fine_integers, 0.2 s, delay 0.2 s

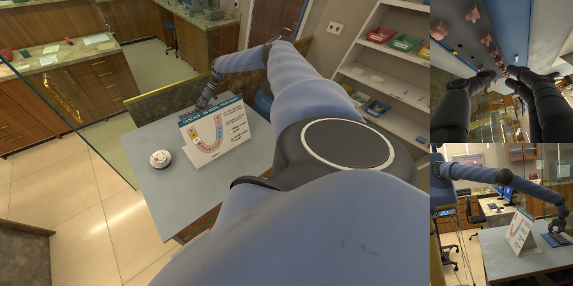R 838 -610 949, 15 63 -77, -81 53 27, 17, tips 0 -20 177, 15 19 178, -15 19 178. Base. Head -45 52. Camera 110 -64 1728, 43 -43 -79, -71 -71 0
83789,-61032,94872,-11315,23433,7335,1719,0,-2043,17672,1517,1941,17846,-1517,1911,17786,0,0,0,-7866,9064

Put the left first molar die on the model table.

83796,-60998,92868,-11308,23435,7319,1717,0,-2120,17664,1517,1935,17851,-1517,1918,17781,3,2,0,-7860,9061
